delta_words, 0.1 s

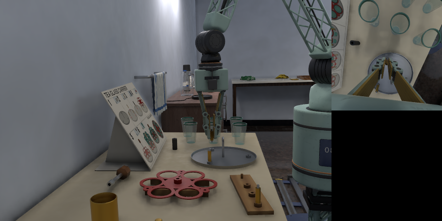R 164 281 1178, 0 100 0, 100 0 -3, 10. Camera 358, -1 16 99, 100 4 0

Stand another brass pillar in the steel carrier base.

R down 6 tipaway 0 close 10
